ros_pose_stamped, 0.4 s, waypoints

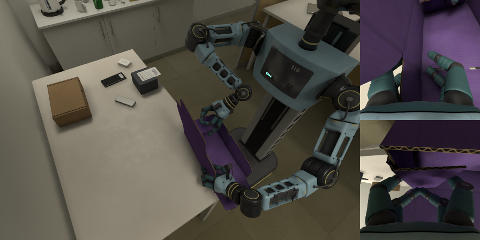R 428 -81 880, 69 -19 -70, 19 98 -9, 73, tips 18 -33 130, 19 57 133, -19 5 126, -19 -5 126. L 539 109 834, 5 -84 -53, -95 12 -28, 30, tips 19 23 131, 19 -24 131, -19 -23 131, -19 21 131. Base. Camera 826 298 1618, -34 -49 -80, -84 54 3
right_pose: {position: {x: 0.4279, y: -0.0814, z: 0.8798}, orientation: {x: 0.070, y: 0.919, z: -0.076, w: 0.379}}
right_gripper: {position: 0.0731}
right_thumb: {thumb_x: 0.0182, thumb_y: -0.0326, thumb_z: 0.1305}
right_index: {index_x: 0.0186, index_y: 0.0567, index_z: 0.1330}
right_middle: {middle_x: -0.0186, middle_y: 0.0045, middle_z: 0.1259}
right_ring: {ring_x: -0.0186, ring_y: -0.0052, ring_z: 0.1263}
left_pose: {position: {x: 0.5390, y: 0.1085, z: 0.8340}, orientation: {x: 0.529, y: -0.697, z: 0.403, w: 0.268}}
left_gripper: {position: 0.0301}
left_thumb: {thumb_x: 0.0186, thumb_y: 0.0226, thumb_z: 0.1311}
left_index: {index_x: 0.0186, index_y: -0.0236, index_z: 0.1313}
left_middle: {middle_x: -0.0186, middle_y: -0.0226, middle_z: 0.1306}
left_ring: {ring_x: -0.0186, ring_y: 0.0214, ring_z: 0.1306}
base: {forward: 0.0000, left: 0.0000, turn_left: 0.000}

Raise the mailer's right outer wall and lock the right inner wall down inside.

right_pose: {position: {x: 0.4291, y: -0.0778, z: 0.8741}, orientation: {x: 0.033, y: 0.917, z: -0.146, w: 0.371}}
right_gripper: {position: 0.0537}
right_thumb: {thumb_x: 0.0187, thumb_y: 0.0003, thumb_z: 0.1195}
right_index: {index_x: 0.0186, index_y: 0.0132, index_z: 0.1329}
right_middle: {middle_x: -0.0186, middle_y: -0.0212, middle_z: 0.1073}
right_ring: {ring_x: -0.0186, ring_y: 0.0209, ring_z: 0.1066}
left_pose: {position: {x: 0.5386, y: 0.1073, z: 0.8231}, orientation: {x: 0.530, y: -0.696, z: 0.405, w: 0.268}}
left_gripper: {position: 0.0153}
left_thumb: {thumb_x: 0.0186, thumb_y: 0.0229, thumb_z: 0.1312}
left_index: {index_x: 0.0186, index_y: -0.0172, index_z: 0.1295}
left_middle: {middle_x: -0.0186, middle_y: -0.0226, middle_z: 0.1316}
left_ring: {ring_x: -0.0186, ring_y: 0.0454, ring_z: 0.1337}
base: {forward: 0.0001, left: 0.0000, turn_left: 0.000}
